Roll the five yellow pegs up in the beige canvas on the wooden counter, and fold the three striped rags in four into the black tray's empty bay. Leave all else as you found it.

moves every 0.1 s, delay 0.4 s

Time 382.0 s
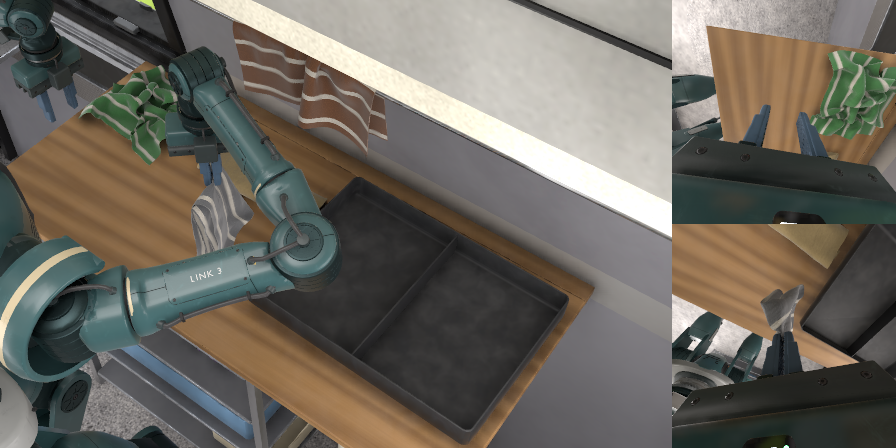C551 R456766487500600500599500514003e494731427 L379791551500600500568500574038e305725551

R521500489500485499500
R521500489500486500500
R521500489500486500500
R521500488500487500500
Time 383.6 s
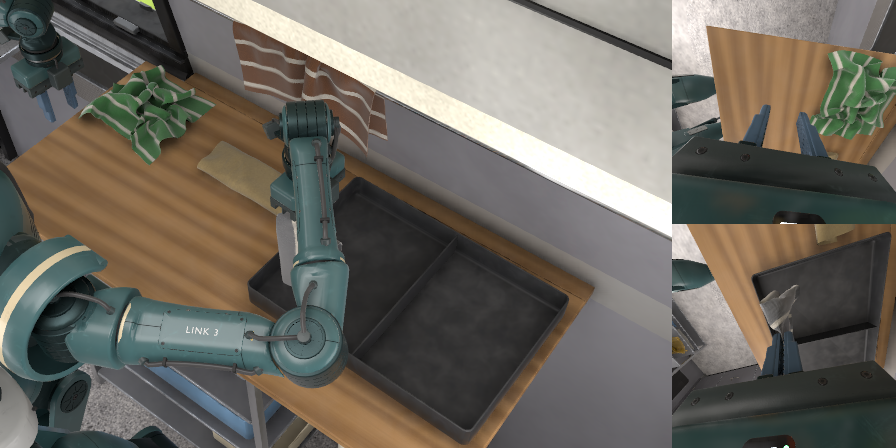C551 R494770467500600500563500578003e495737396 L379792551500600500568500574038e305725551

hold
hold
hold
hold
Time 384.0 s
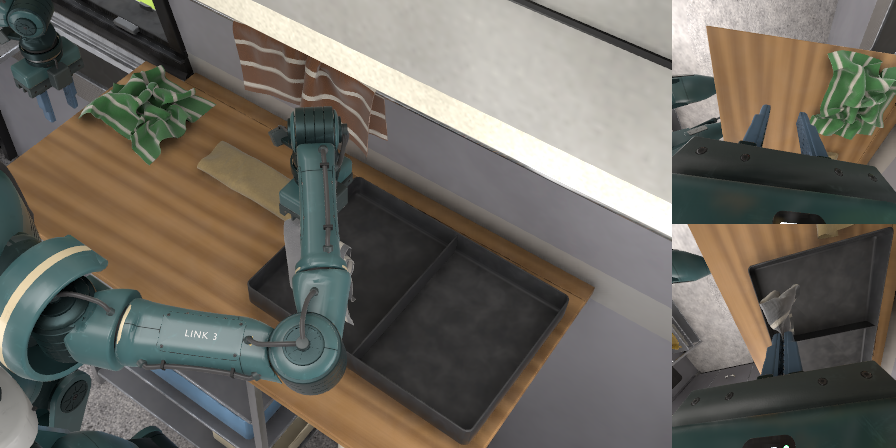C551 R496771466501600500561499580003e494738394 L379792551500600500568500574038e305725551

hold
hold
hold
hold
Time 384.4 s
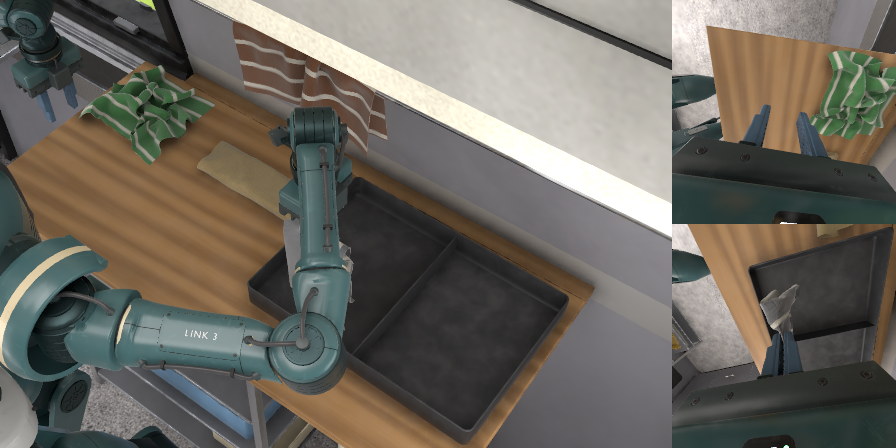C551 R496771466501600500561499579003e494738394 L379792551500600500568500574038e305725551

hold
hold
hold
hold
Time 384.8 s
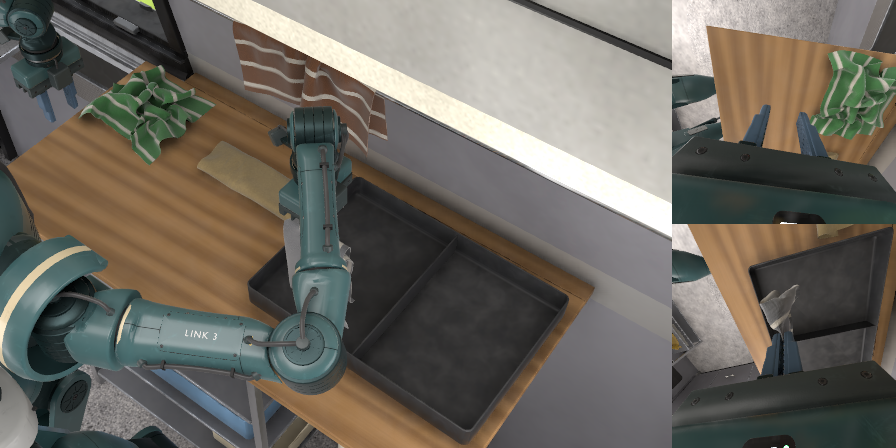C551 R496771466501600500561499579003e494738394 L379792551500600500568500574038e305725551

hold
hold
hold
hold
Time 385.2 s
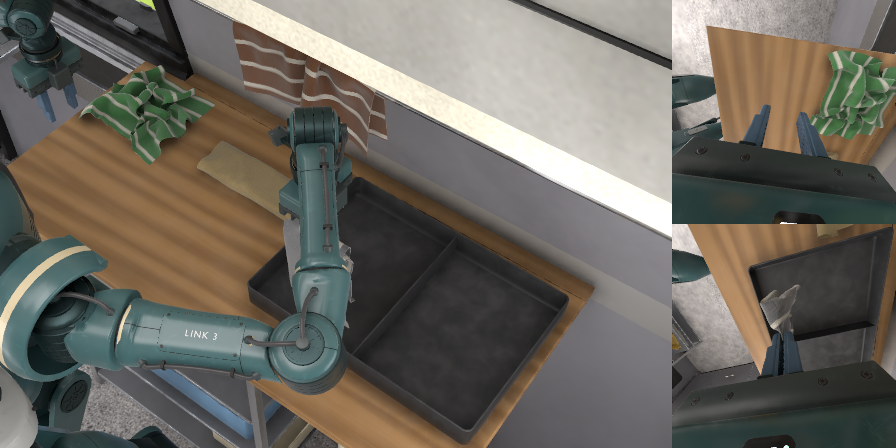C551 R496771466501600500561499579003e494738394 L379792551500600500568500574038e305725551

hold
R498507498
R497514496
R498519496
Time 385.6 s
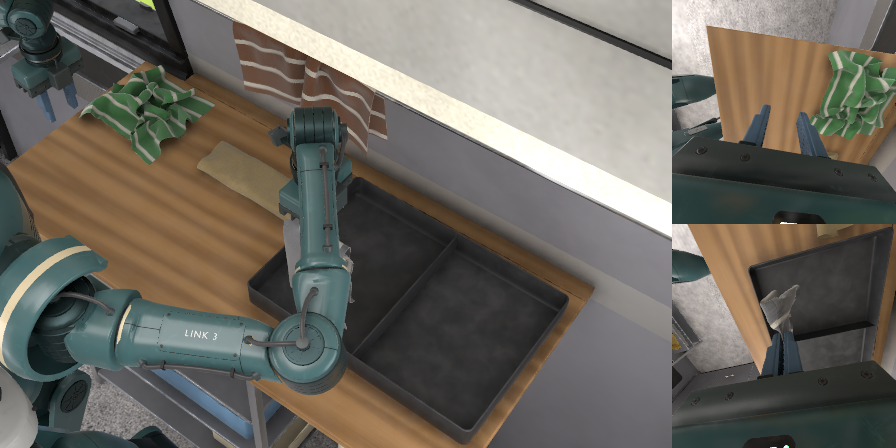C551 R496771466501600500561499579003e494738394 L379792551500600500568500574038e305725551

R499520498
R501521502501500500500
R504522506502500499500e499503497
R509522511503500497500e500501500
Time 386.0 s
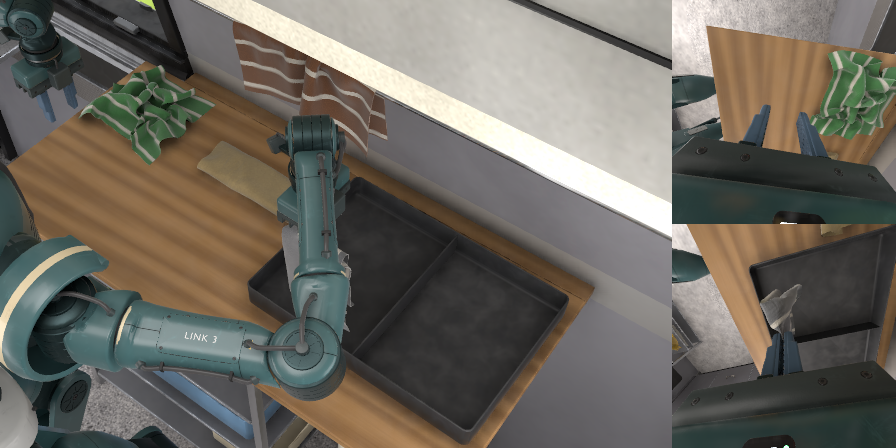C551 R495775465501600500561499579003e494739392 L379792551500600500568500574038e305725551

R512522516504500497500
R513523518504500497500
R514524518505500496500
R514523518505500496500
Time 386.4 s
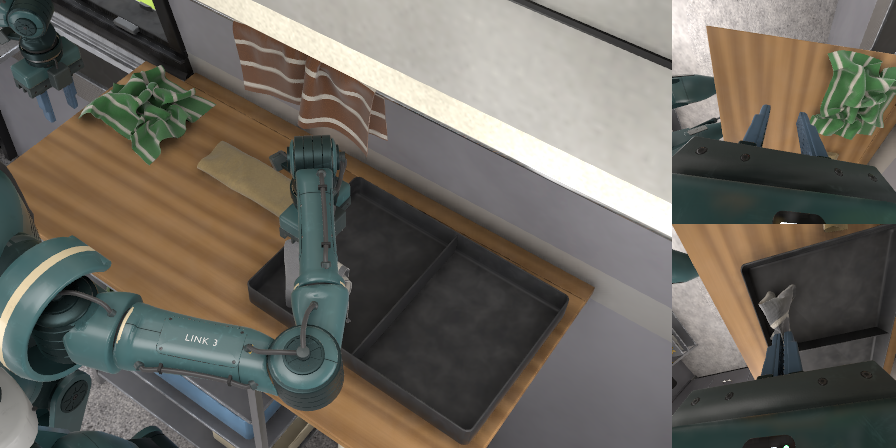C551 R495783466501600502561498579003e494741391 L379792551500600500568500574038e305725551

R514522518505500496500
R514522518505500496500
R513522518505500496500
R513522517504500497500
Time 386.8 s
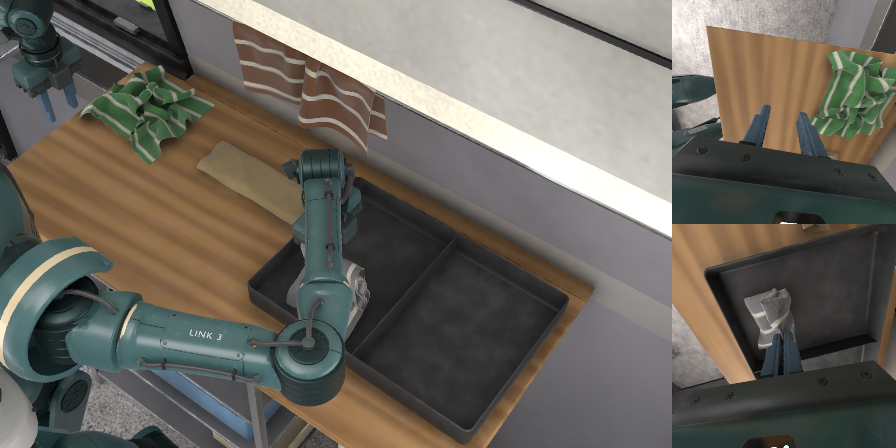C551 R502794474507599509561489579003e495743394 L379791551500600500568500574038e305725551

R513521516504500497500
R512520516503499497500
R511519515503499498500
R510517513503500498500
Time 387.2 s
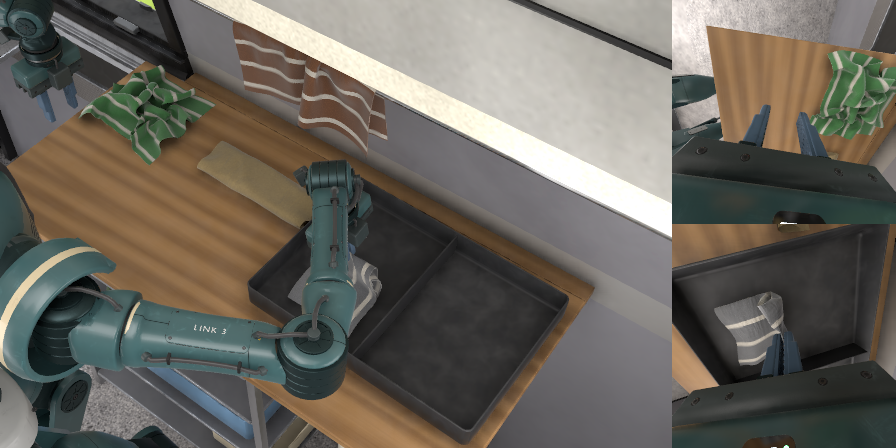C551 R508804482512598516560480578003e495747398 L379791551500600500568500574038e305725551

R509516511
R507514509
R505512508
R503508504
